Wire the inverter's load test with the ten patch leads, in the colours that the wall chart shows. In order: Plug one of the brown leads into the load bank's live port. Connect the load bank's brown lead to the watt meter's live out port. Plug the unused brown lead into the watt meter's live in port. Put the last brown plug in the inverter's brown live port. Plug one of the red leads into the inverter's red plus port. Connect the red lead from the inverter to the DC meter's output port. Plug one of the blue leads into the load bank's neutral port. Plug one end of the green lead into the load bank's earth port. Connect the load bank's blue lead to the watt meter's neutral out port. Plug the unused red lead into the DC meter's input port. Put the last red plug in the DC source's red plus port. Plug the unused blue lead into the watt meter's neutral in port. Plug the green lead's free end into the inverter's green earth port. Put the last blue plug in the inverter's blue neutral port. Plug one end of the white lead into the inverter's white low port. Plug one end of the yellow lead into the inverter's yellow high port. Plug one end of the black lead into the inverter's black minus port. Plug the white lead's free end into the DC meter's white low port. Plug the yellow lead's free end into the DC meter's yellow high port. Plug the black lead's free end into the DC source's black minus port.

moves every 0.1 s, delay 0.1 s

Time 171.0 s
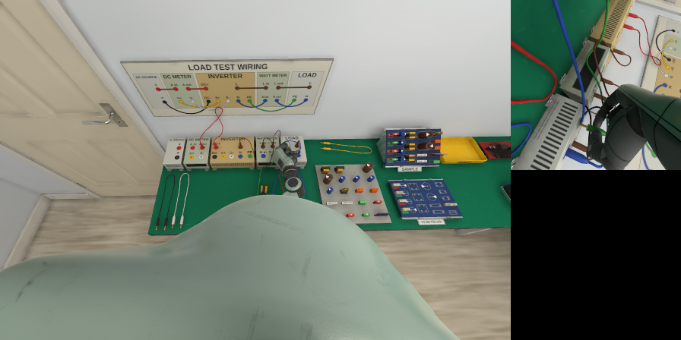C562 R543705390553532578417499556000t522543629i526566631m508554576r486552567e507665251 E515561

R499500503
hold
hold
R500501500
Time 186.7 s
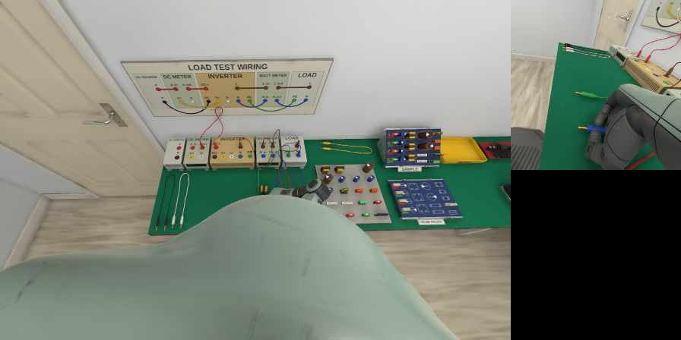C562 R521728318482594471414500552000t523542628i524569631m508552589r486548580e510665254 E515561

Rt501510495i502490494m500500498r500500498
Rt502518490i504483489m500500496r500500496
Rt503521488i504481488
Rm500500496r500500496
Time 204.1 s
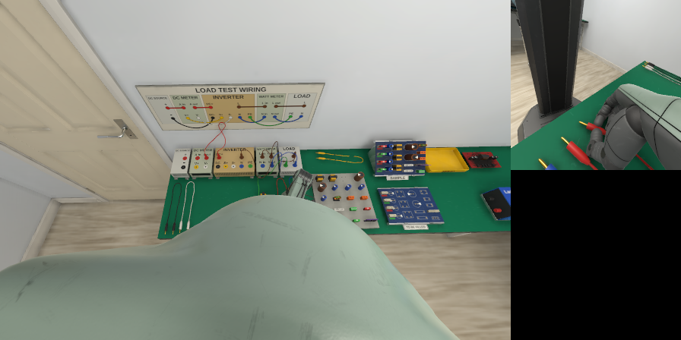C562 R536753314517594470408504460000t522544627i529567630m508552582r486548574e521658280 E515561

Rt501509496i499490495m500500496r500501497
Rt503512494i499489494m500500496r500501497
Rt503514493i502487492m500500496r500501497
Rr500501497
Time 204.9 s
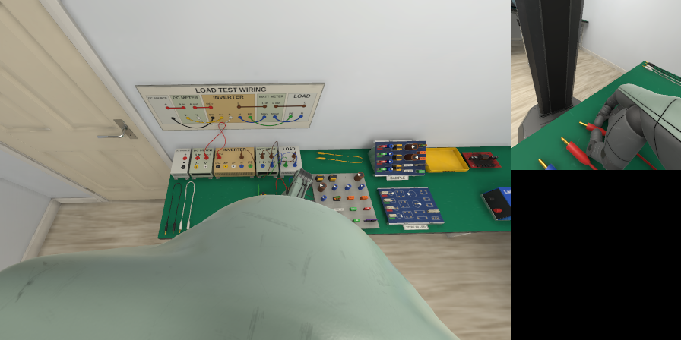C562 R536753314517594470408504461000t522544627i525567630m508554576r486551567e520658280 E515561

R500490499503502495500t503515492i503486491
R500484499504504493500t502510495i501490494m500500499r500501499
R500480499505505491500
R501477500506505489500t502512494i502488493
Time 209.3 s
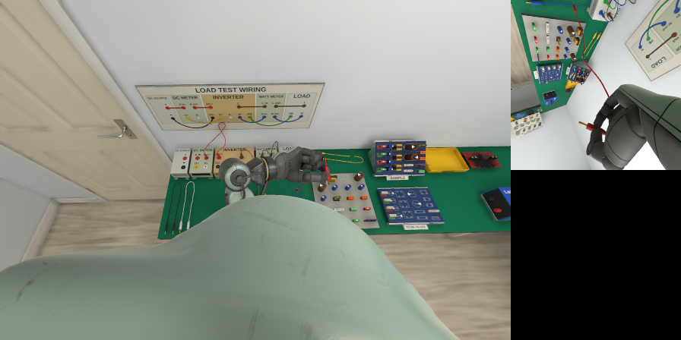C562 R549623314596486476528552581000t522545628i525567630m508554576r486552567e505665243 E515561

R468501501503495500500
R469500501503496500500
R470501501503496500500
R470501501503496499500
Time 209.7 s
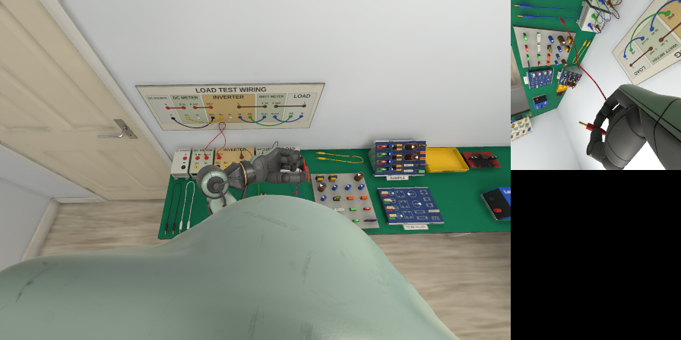C562 R533623315598487483521547586000t522545628i525567630m508554576r486552567e506665244 E515561

R469500501503496499500
R468501501503495500500t504519489i504481486
R468501501503495500500
R469501501503496500500
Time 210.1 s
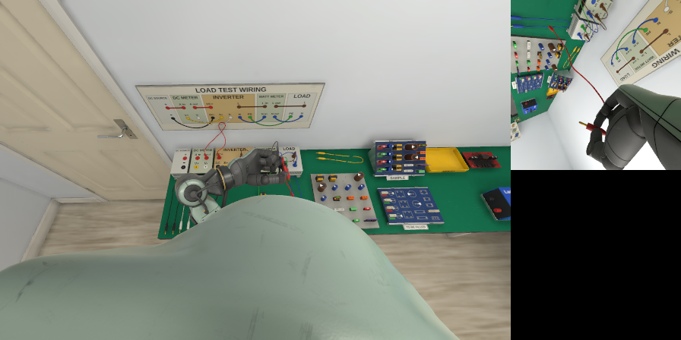C562 R521624316599487490515544589000t522544628i525567630m508554576r486552567e505665246 E515561

R470500501504496500500
R470500501503496500500
R469501501503496500500
R469501501503496500500
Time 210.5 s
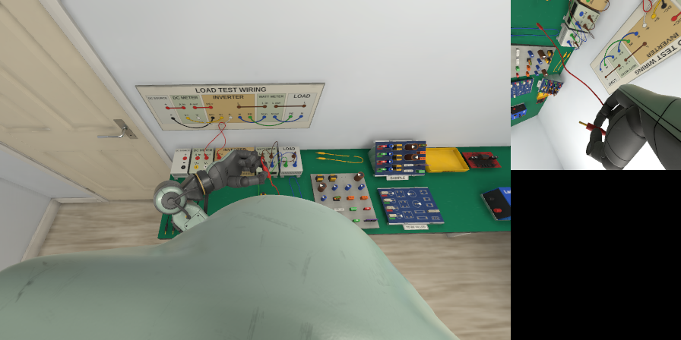C562 R506624316599487497508539592000t523544628i525567630m508554576r486552567e501665249 E515561

R469501501503495499500t503522487i504479486
R469500501503495499500
R469500501503496500500
R469501502504496500500
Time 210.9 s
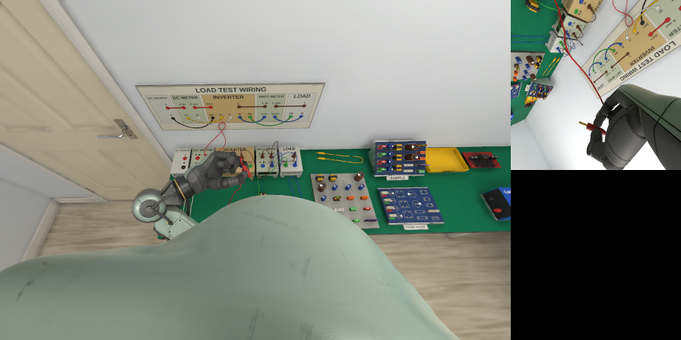C562 R493624317599486502502535594000t522545628i525567631m508554576r486552567e495665252 E515561

R469501502503495500500
R470501501503495500500
R470501500503496500500
R470500501503496500500
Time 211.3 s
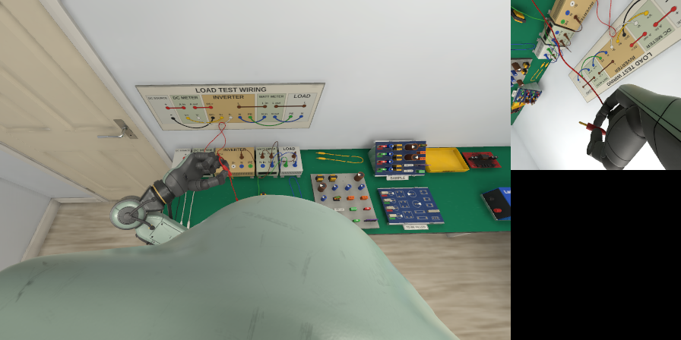C562 R479625318599486509496530595000t522545628i525567631m508554576r486552567e489664253 E515561

R471500501503495500500
R474501501503495500500
R479501501502497500500
R489500500
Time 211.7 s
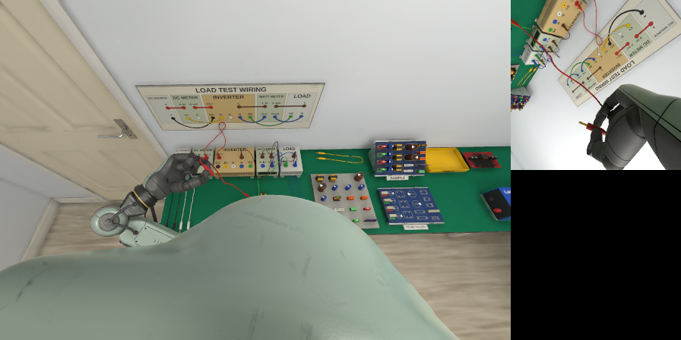C562 R467625319598485515490526596000t522545628i525567631m508554576r486552567e483663254 E515561

R497500500500499500500
hold
hold
hold
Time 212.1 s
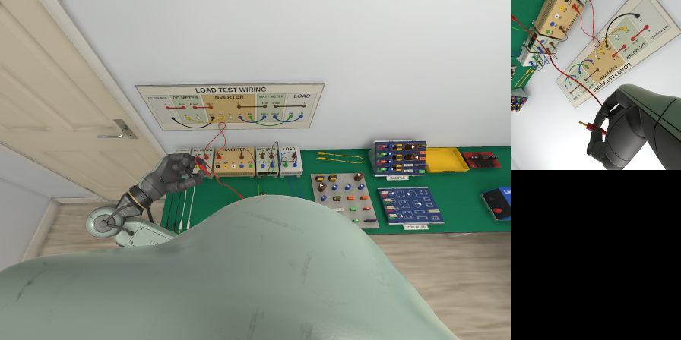C562 R466625319598485516489526596000t522545628i525567631m508554576r486552567e483663254 E515561

R500513500501499500500
R500526501501497501500
R499529503500496502500
R497528506500495504500
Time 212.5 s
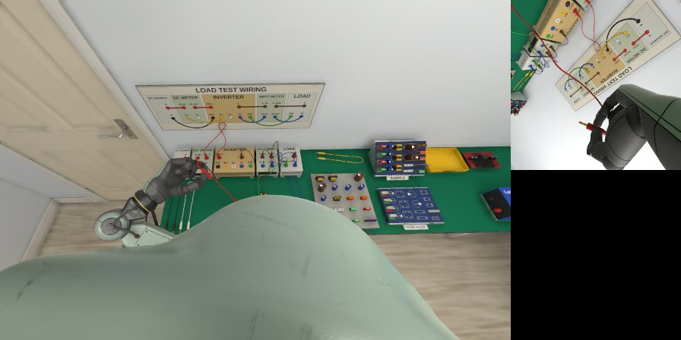C562 R466636320597487520484525596000t522545628i525567631m508554576r486552567e487664252 E515561

R491531515500493506500
R486534524500492507500
R484534529500492507500
R483532532499492507500
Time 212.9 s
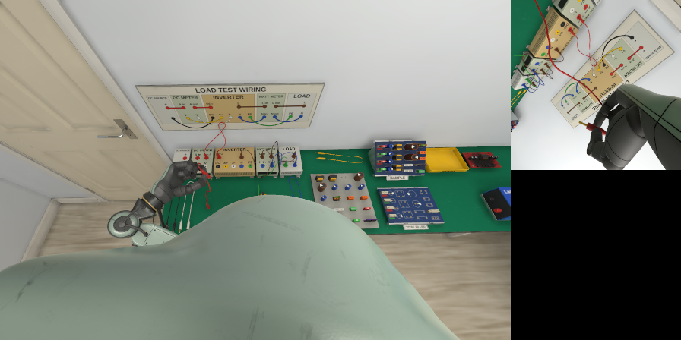C562 R460651331595496531471523593000t522545628i525567631m508554576r486552567e489664252 E515561

R482530533499491507500
R482529533500491508500
R482528533500491508500
R481528534500490507500
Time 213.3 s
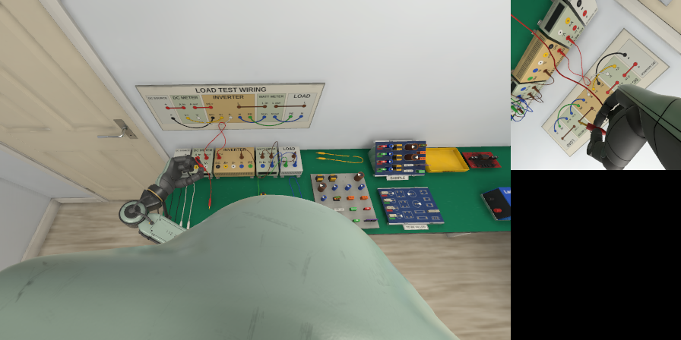C562 R452663344591504540460520589000t522545628i525567631m508554576r486552567e487663255 E515561

R481528535499490507500
R481527536499491508500
R481526536500491508500
R480525536500490507500
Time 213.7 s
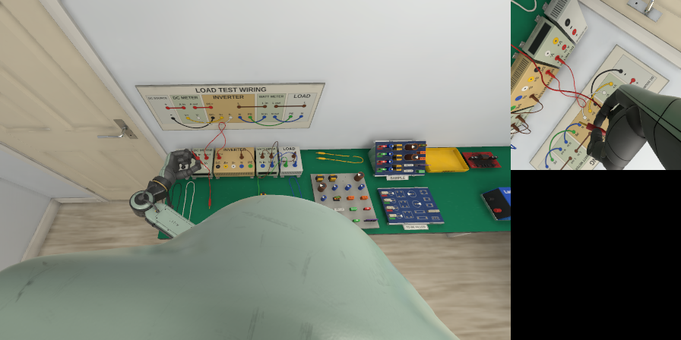C562 R444676361585514551447515583000t522545628i525567631m508554576r486552567e483662260 E515561

R479522537500490507500
R479518539500490508500
R478512541499490508500
R477505542500490508500
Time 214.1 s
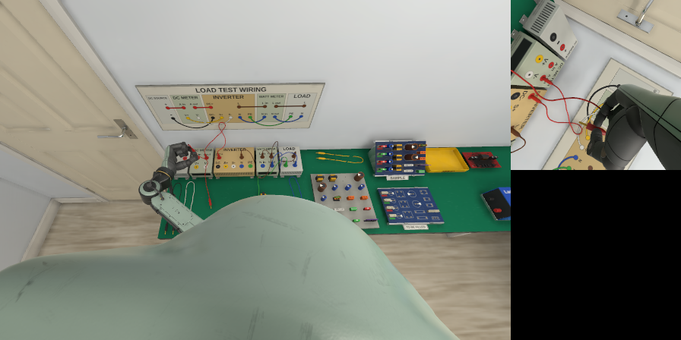C562 R434685378575522562435509576000t522545628i525567631m508554576r486552567e478660267 E515561

R478495542500490508500
R479489541500491507500
R482500535500491507500
R486515526500492506500
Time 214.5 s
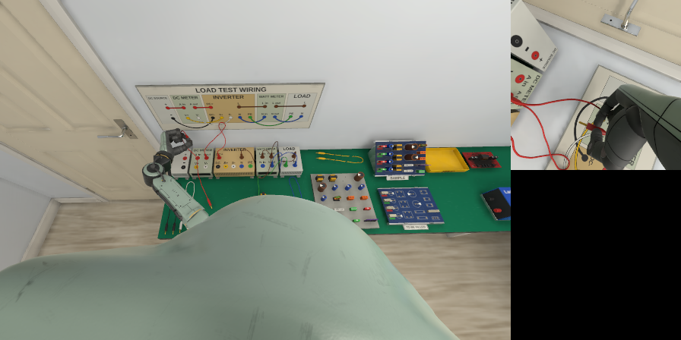C562 R424685395564530570426502567000t522545628i525567631m508554576r486552567e473655277 E515561

R493522514500495504500
R497521505500497502500
R500513501
hold
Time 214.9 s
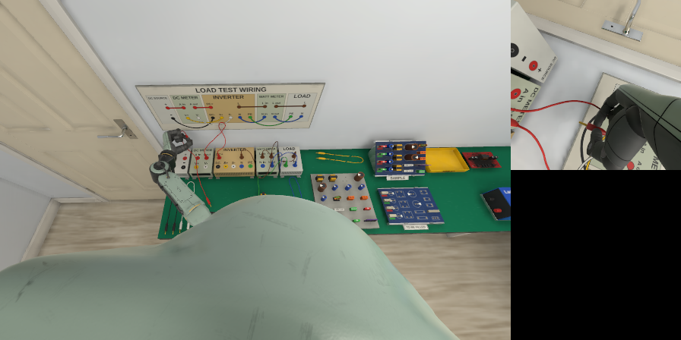C562 R422694399560532573423500563000t522545628i525567631m508554576r486552567e472654279 E515561

hold
R500500500
hold
R500500500
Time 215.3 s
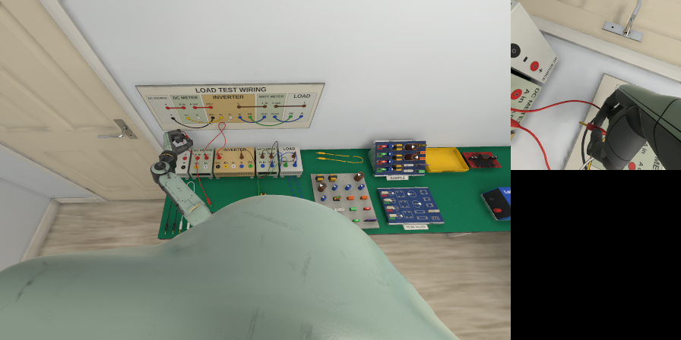C562 R422694399560532573422500563000t522545628i525567631m508554576r486552567e472654279 E515561

R500501500
R500507500e500508500
R500515500e500517500
R500521500e500521500
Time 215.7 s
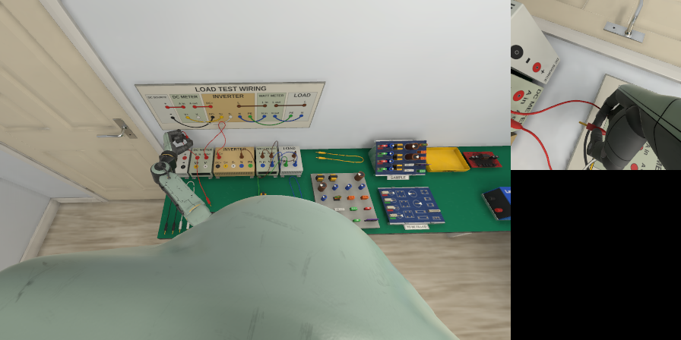C562 R422694399560532573422500563000t522545628i525567631m508554576r486552567e471654279 E515561

R500525500e499520501
R500524500e499519501
R500520500e500519500
R500519500e500519500
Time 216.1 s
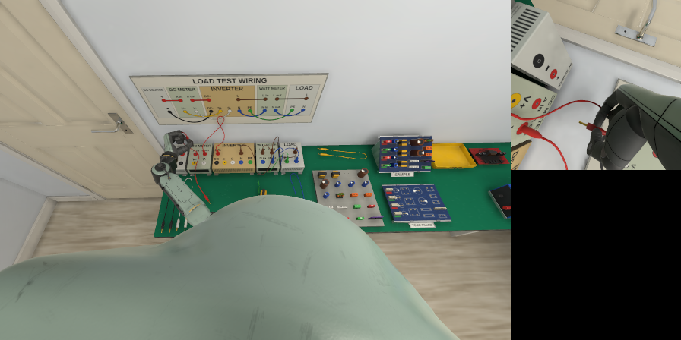C562 R422695399560532573422499563000t522545628i525567631m508554576r486552567e471654280 E515561

R501519500e500520500
R500518500e500520500
R500518500e500520500
R500514500e501520499
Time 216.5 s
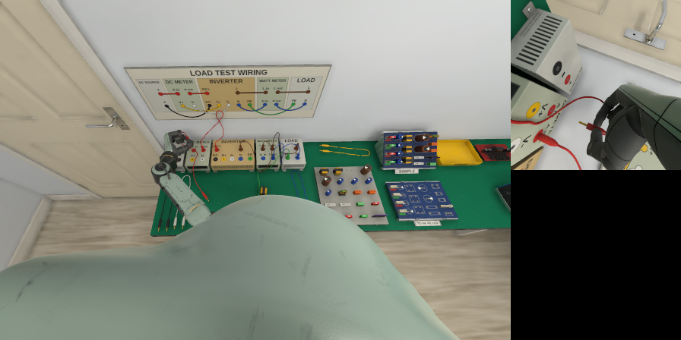C562 R422695399560532573422500563000t522545628i525567631m508554576r486552567e471654279 E515561

R500507500e501515499
hold
hold
hold
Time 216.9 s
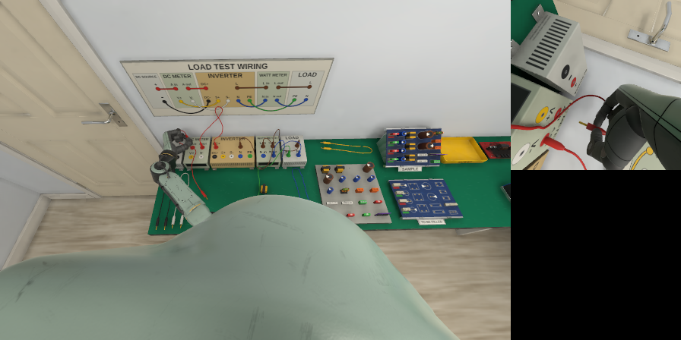C562 R422693399560532574422499563000t522545628i525567631m508554576r486552567e472654279 E515561

hold
hold
hold
hold
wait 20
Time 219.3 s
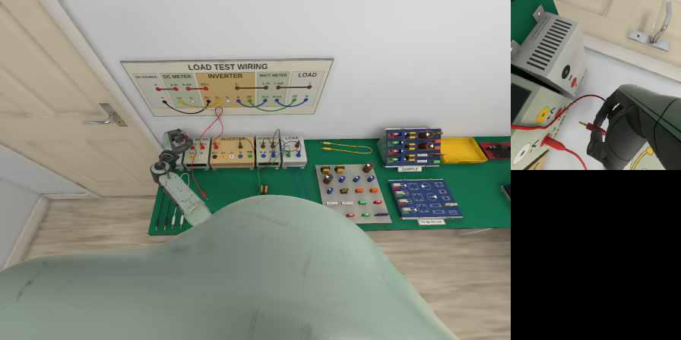C562 R422693399560532573422499563000t522545628i525567631m508554576r486552567e472654279 E515561

R501509500501500500500
R501517500502500500500
R501519500502501500500
R501518500502501501500
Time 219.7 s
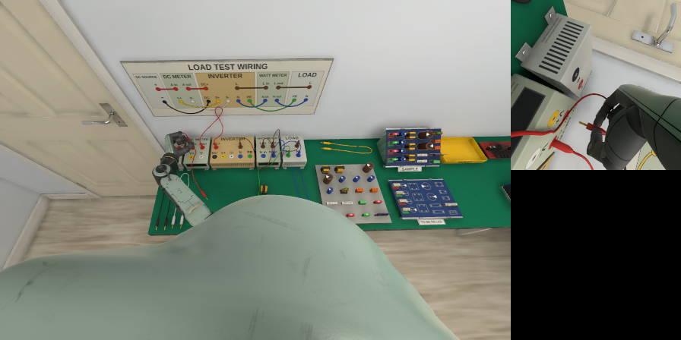C562 R422699399560531574423498564000t522545628i525567631m508554576r486552567e470653280 E515561

R501514500
R501510500
R500506500
R500505500
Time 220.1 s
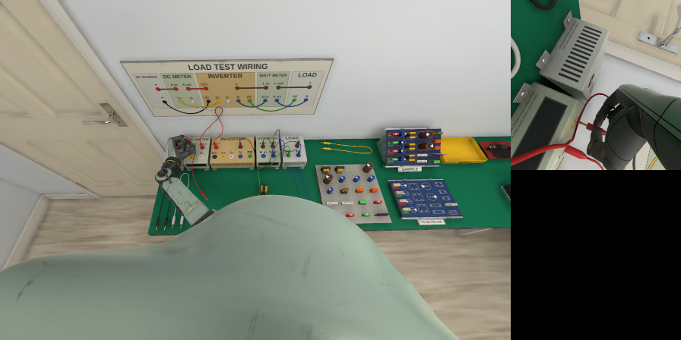C562 R422704399560530574423497564000t522545628i525567631m508554576r486552567e469652282 E515561

R500504500
R500503500
R500503500
R501503500
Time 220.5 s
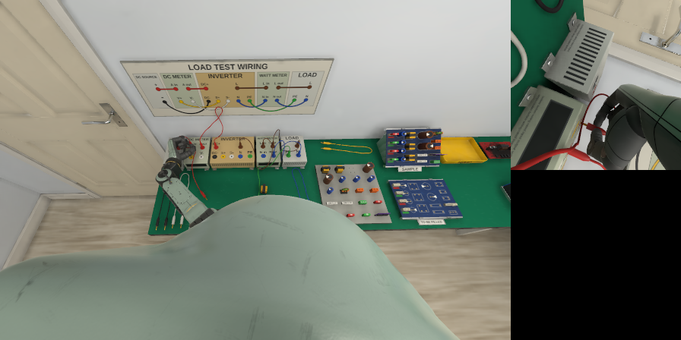C562 R422706400560530574423497564000t522545628i525567631m508554576r486552567e468651283 E515561

R501503500
hold
hold
hold
hold
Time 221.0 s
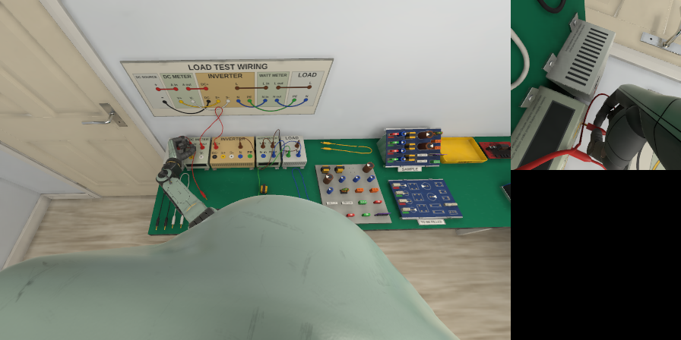C562 R422706400560530574423497564000t522545628i525567631m508554576r486552567e468651283 E515561

R500497499
R500492499
R501489500
R501490500
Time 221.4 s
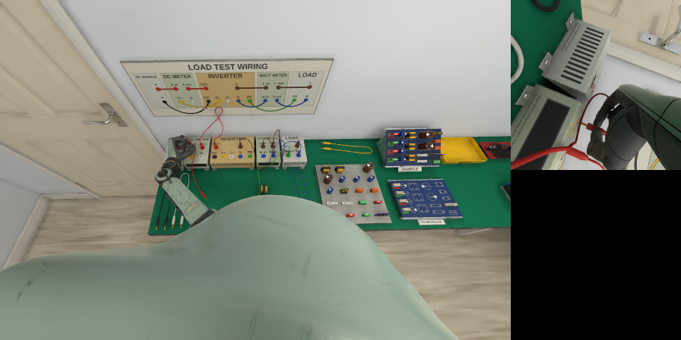C562 R423703399560531574423497564000t522545628i525567631m508554576r486552567e469652281 E515561

R500494500
hold
hold
hold
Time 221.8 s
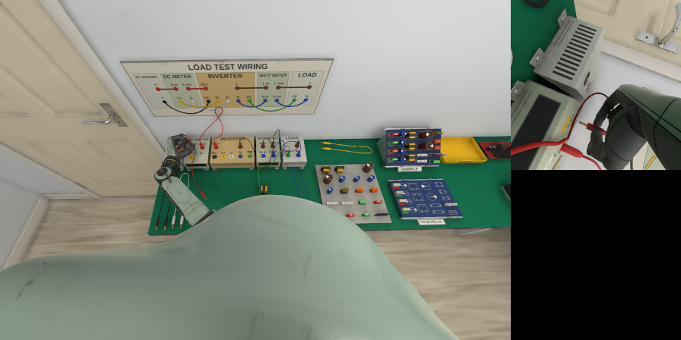C562 R422702400560530574423497564000t522545628i525567631m508554576r486552567e470653281 E515561

hold
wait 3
R500500499
R498501492502500500500
R496501486503500499500
